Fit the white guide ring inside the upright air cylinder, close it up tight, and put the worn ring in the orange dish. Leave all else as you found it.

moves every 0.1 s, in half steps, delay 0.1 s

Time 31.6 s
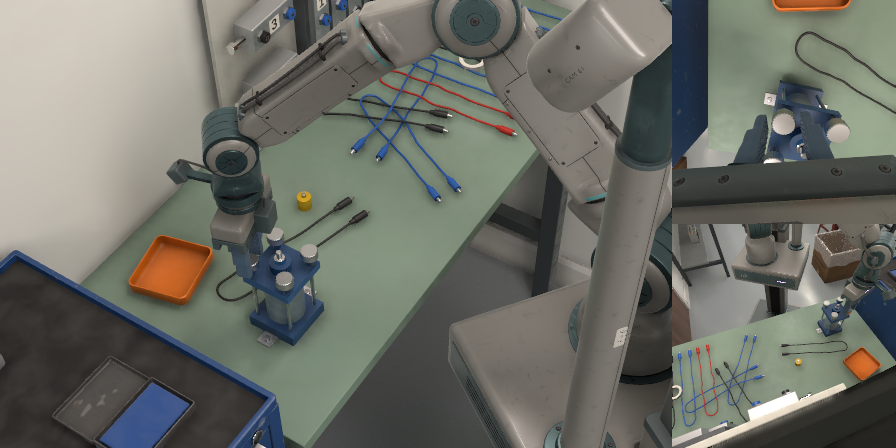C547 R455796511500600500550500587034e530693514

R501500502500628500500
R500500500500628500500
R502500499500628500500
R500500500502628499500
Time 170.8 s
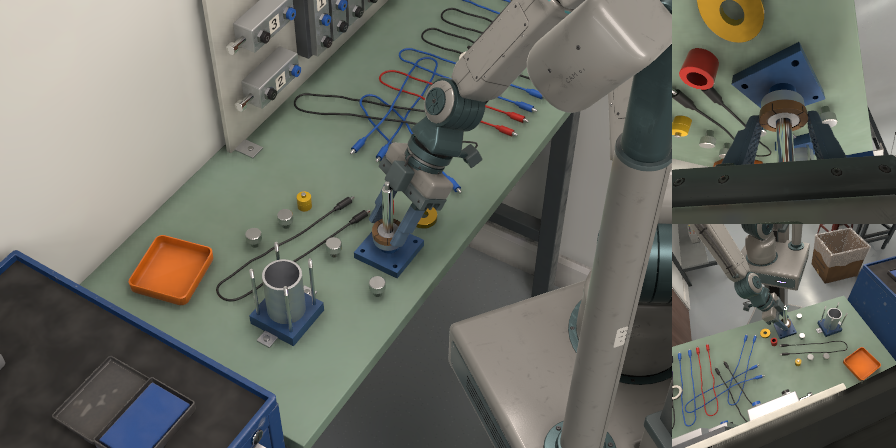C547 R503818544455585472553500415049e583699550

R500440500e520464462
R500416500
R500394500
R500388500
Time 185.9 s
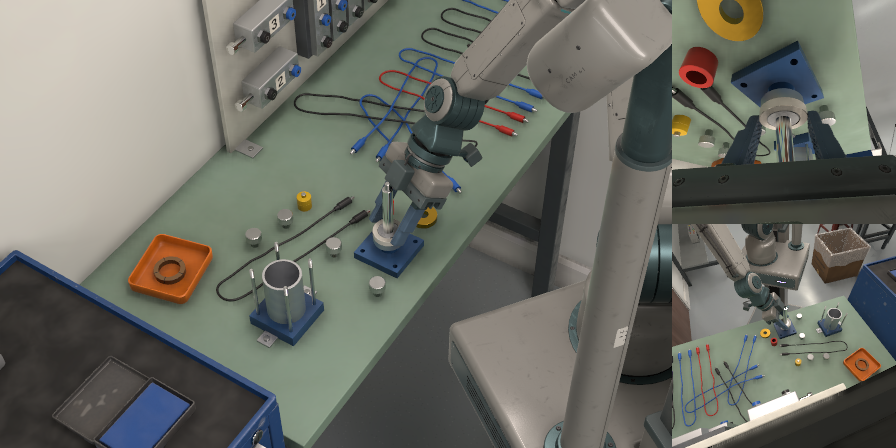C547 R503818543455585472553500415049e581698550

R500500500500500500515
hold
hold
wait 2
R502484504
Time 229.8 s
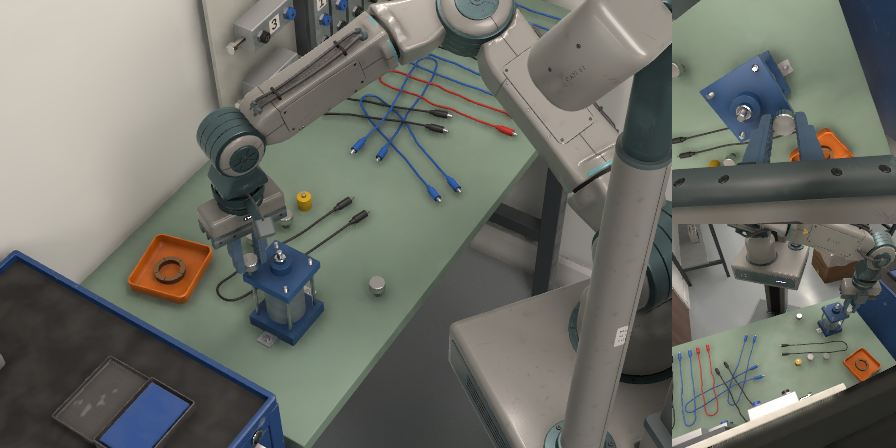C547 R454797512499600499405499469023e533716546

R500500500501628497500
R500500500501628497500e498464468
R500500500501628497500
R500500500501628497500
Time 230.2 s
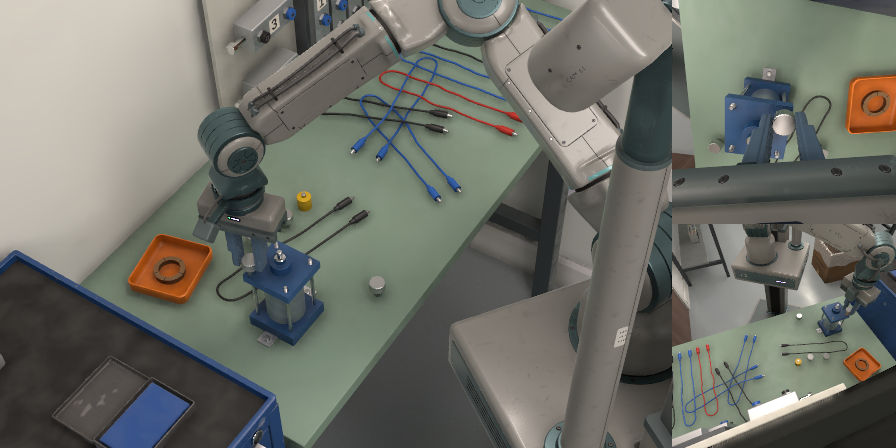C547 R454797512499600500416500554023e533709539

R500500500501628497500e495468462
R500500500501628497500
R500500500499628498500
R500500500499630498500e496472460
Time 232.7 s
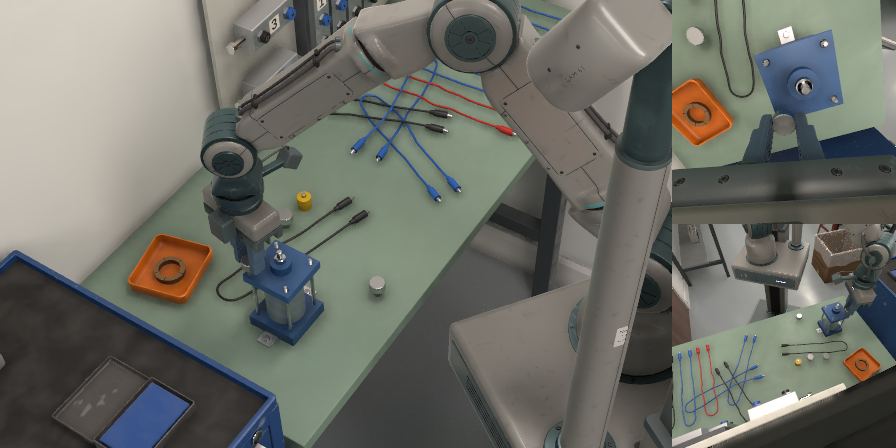C547 R454797511500600500576500435034e529692509

R501498502498374501500
R501500502498372501500
R500500500500372500500e507516543
R502500499500372500500
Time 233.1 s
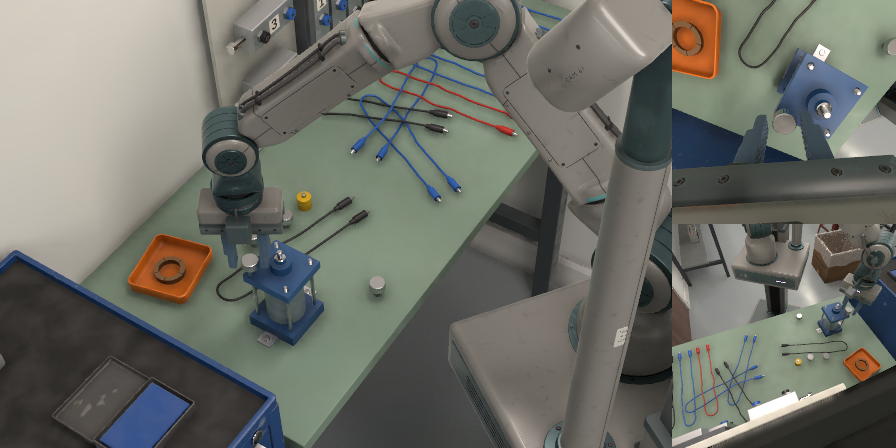C547 R454797512500600500598500518034e530694517

R500500500498372501500
R502500499498372501500
R500500500500372500500e505526544
R500500500500372500500
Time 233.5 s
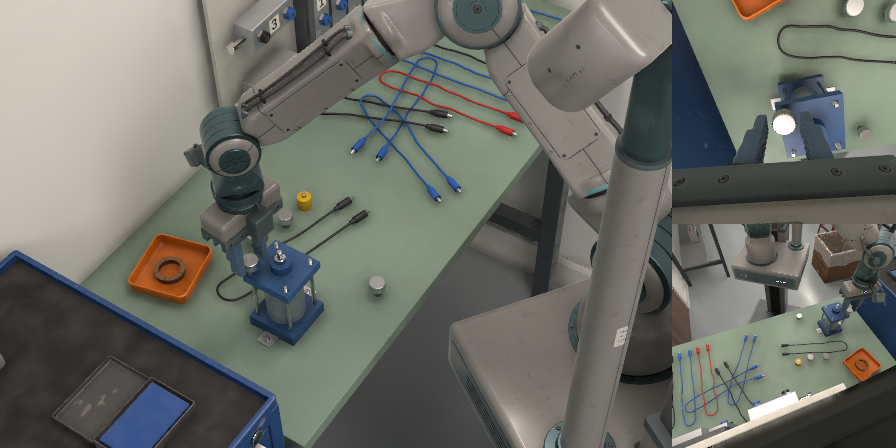C547 R454797511500600500547500588034e532698526

R501500502500372500500
R500500500498372501500
R502500499498372501500e503534543
R500500500500372500500
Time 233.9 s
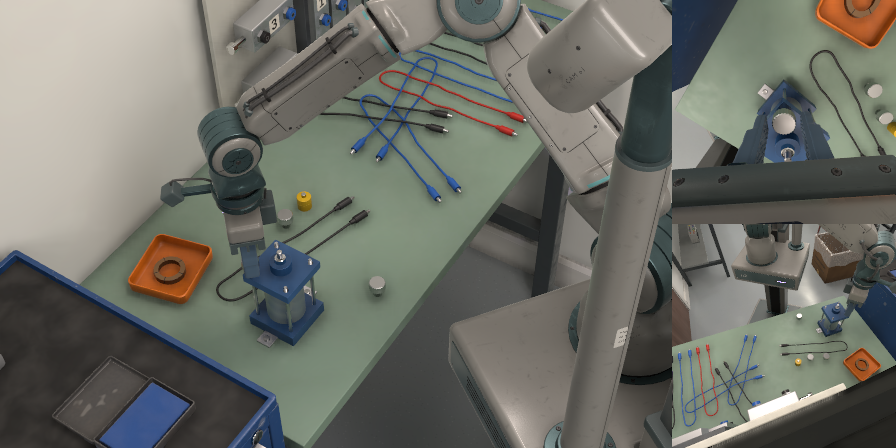C547 R454797511500600500460500592034e532704534

R501500502500372500500
R500500500500372500500e500538538
R500500500498372501500
R500500500498372501500
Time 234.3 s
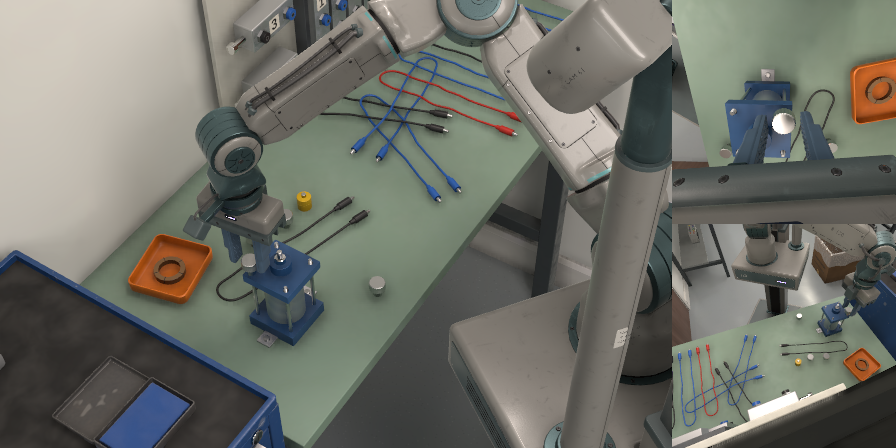C547 R454797512500600500404500526034e533712542

R500500500498372501500e499540531
R500500500500372500500
R501500502500372500500e499542529
R501500497499372503500
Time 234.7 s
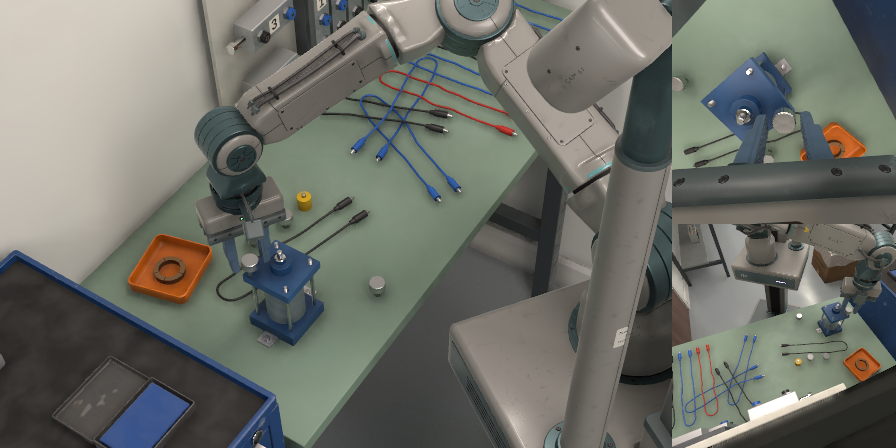C547 R454796512501600500419500441034e532720548

R502500499498372501500
R500500500500372500500e496538520
R500500500500372500500
R500502500498380501500
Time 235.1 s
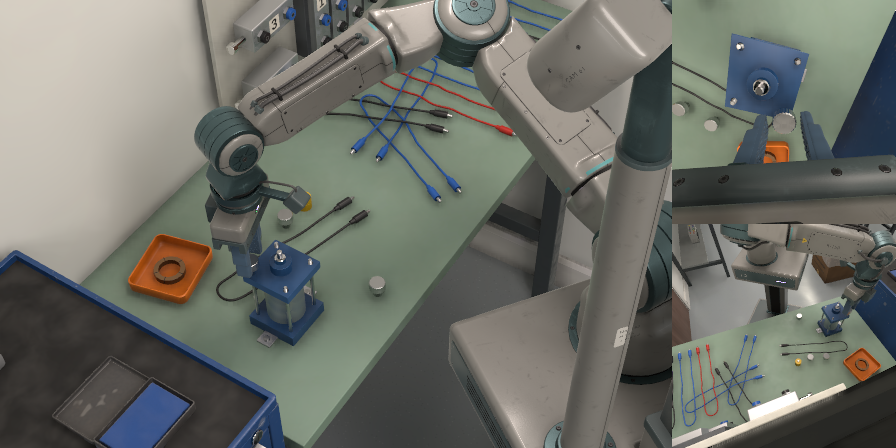C547 R454796511500600500484500401034e532725551

R501500502498422501500e499524512
R500500500500468500500
R500500500
R501500497500500500500
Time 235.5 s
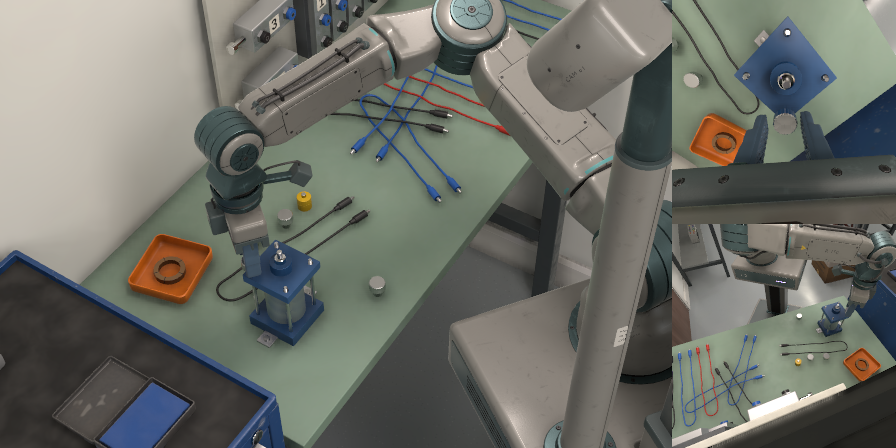C547 R454797512500600500530500405034e531730553

hold
R500500500500526500466
R500500500500574500500
R500498500500612500500e505468487
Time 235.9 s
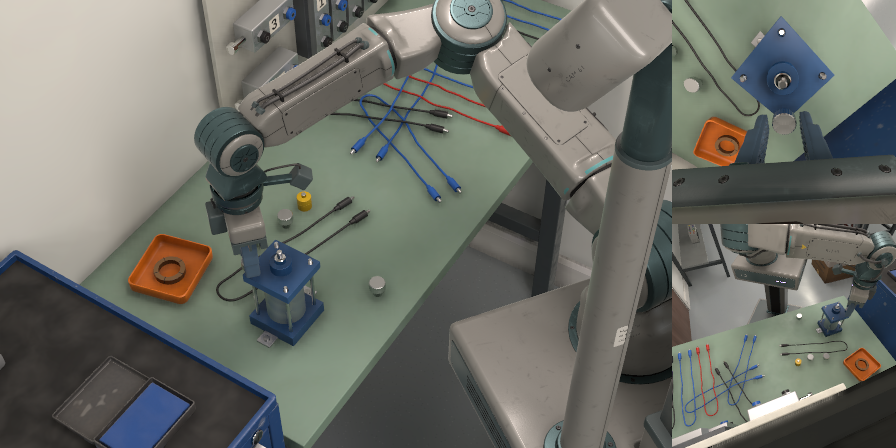C547 R454797511500600500509500400023e531728552

R500500500502628499500
R500500500502628499500e501464479
R500500500502628499500
R502500499502628499500e503464479
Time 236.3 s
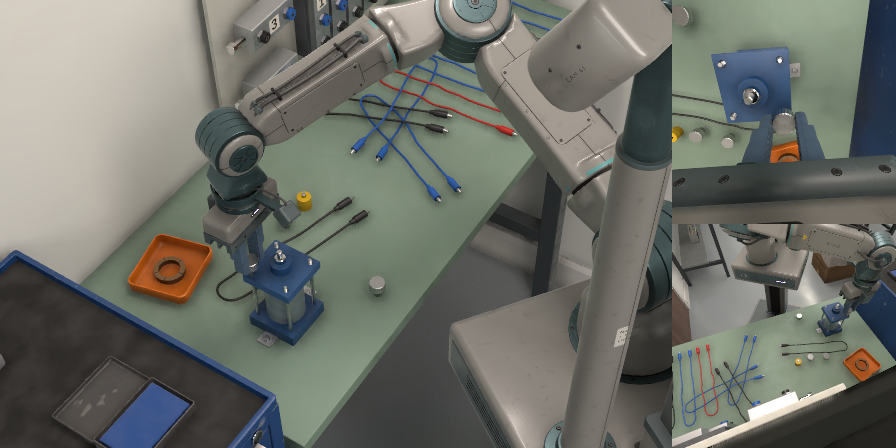C547 R454797512500600500428500430023e532721549

R502500499502630499500
R502500499501628497500
R500500500501628497500e499462470
R500500500501628497500
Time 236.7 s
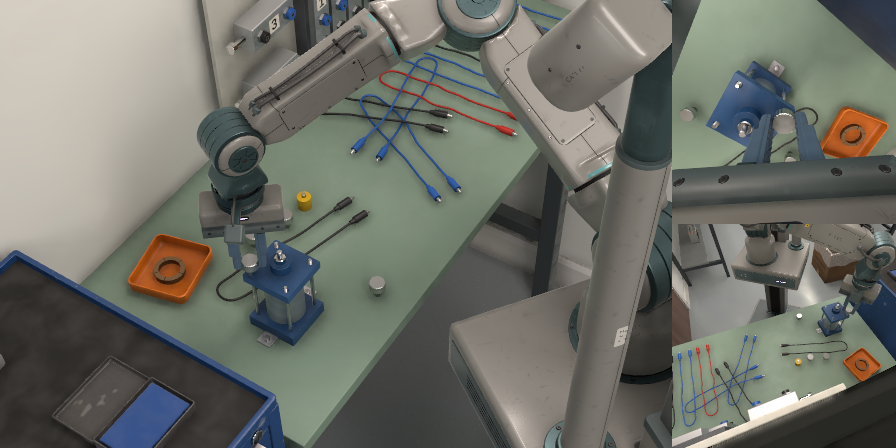C547 R454797512499600500401499513023e533713543

R500500500501628497500
R500500500501628497500e498466463
R500500500499628498500
R500500500500628500500
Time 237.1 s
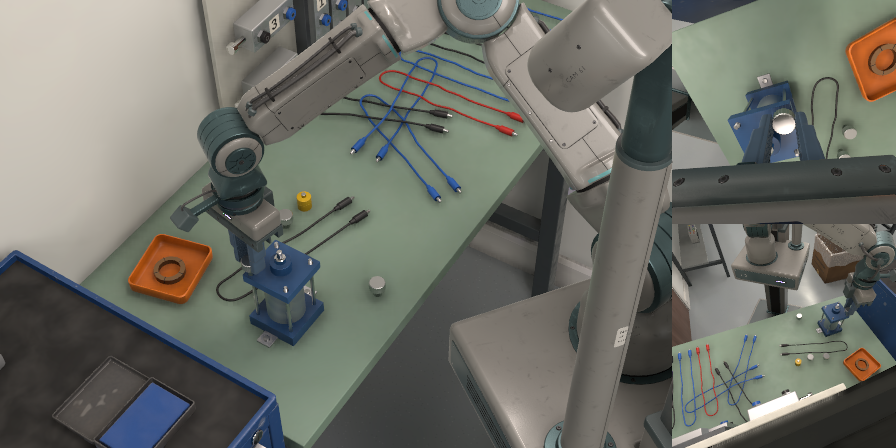C547 R454797512500600500448500585023e532706536

R500500500500630500500e497470461
R500500500501630497500
R500500500501628497500
R500500500502628499500
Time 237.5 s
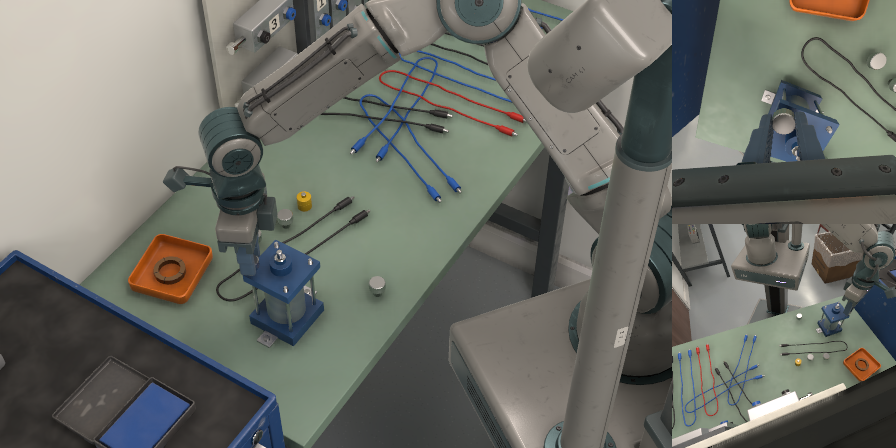C547 R455797512500600499535500594023e532700527

R500500500502628499500e495476461
R500500500502628499500
R500500500502628499500
R500500500501628497500
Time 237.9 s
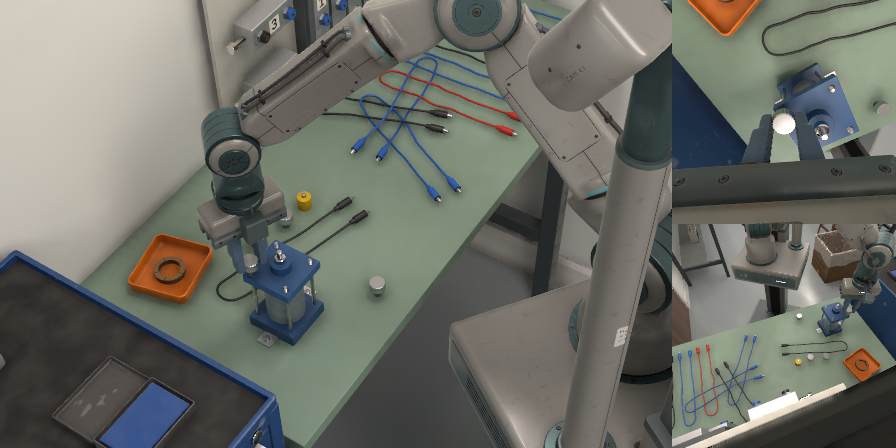C547 R454797511499600500595501531023e531695519

R500500500501628497500e493488461
R500500500501628497500
R500500500501628497500
R500500500501602497500
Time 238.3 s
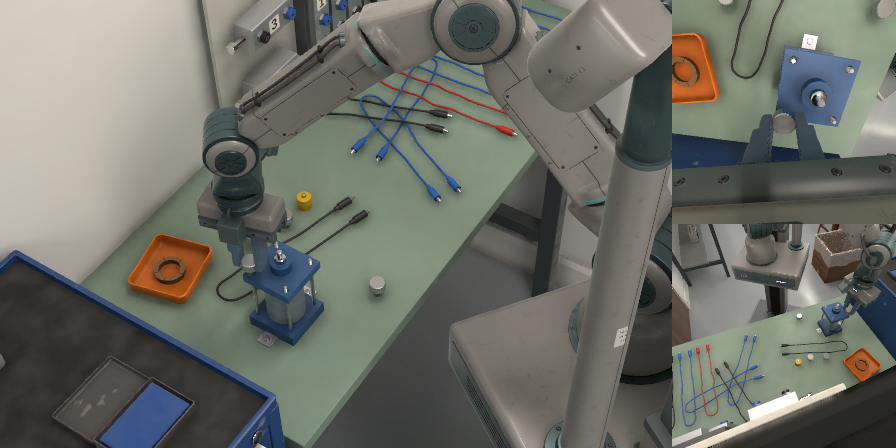C547 R454797511500600500584500445023e529692511

R500500500502554499500
hold
hold
hold
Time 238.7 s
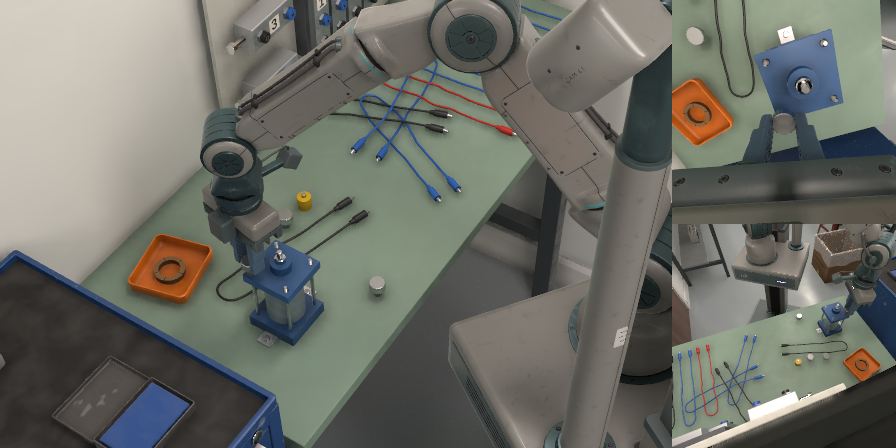C547 R454797511500600500569500427023e529692508

R500500500500500500500
R500500500500492500511
R500500500500450500500
R500500500500404500500e506510537
R501500502498378501500
R501500502498372501500
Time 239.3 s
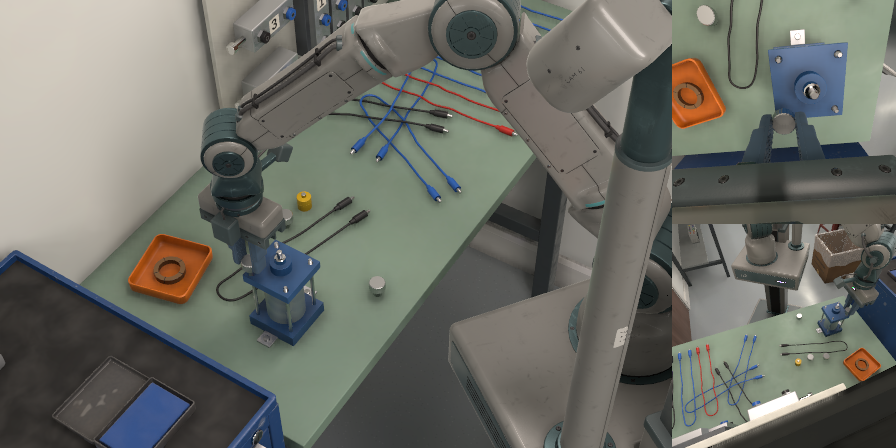C547 R454797511500600500593500463023e530693514

R500500500498370501500
R502500499500370500500
R500500500500372500500e505520544
R500500500500372500500
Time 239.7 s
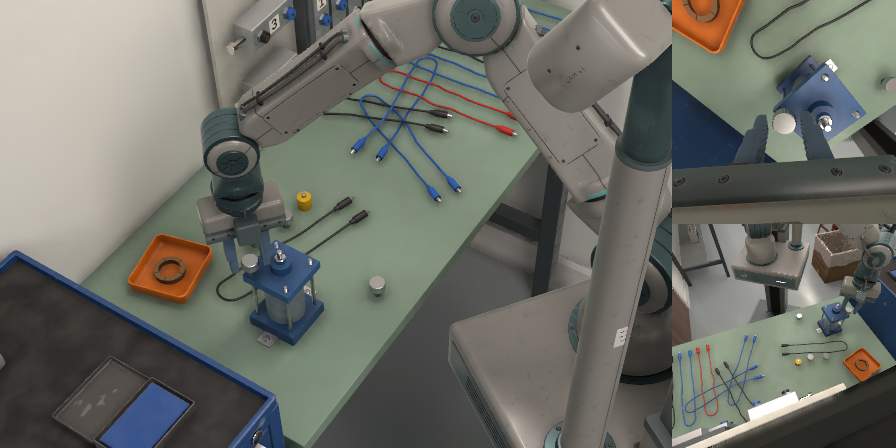C547 R454797511500600500592500540034e531695519

R500500500498372501500
R501500502498372501500
R502500499498372501500e505530544
R500500500500372500500
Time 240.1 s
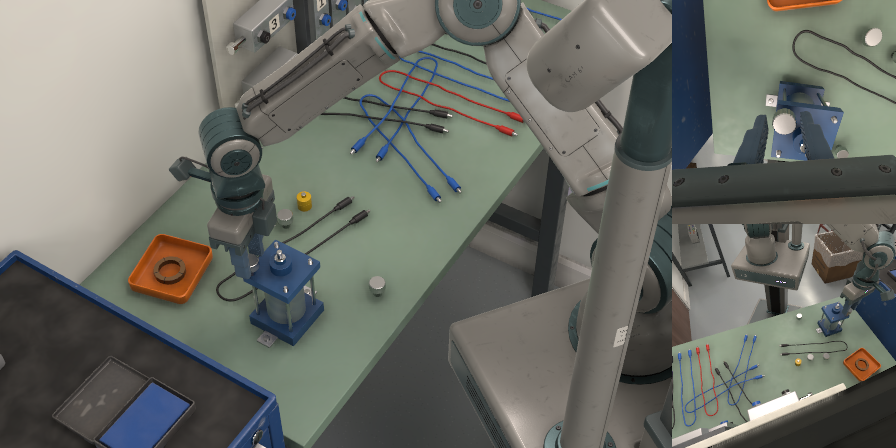C547 R454797512500600500515500599034e532701530

R500500500500372500500
R500500500500372500500e502536541
R500500500498372501500
R500500500498372501500
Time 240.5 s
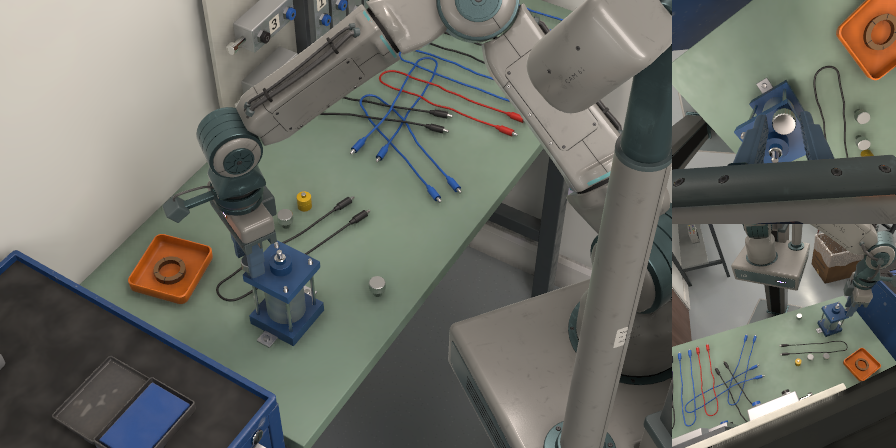C547 R454797511500600500432500574034e532709539

R500500500501372502500e501538535
R502500499501372502500
R501500502500372500500
R500500500500372500500e499540529
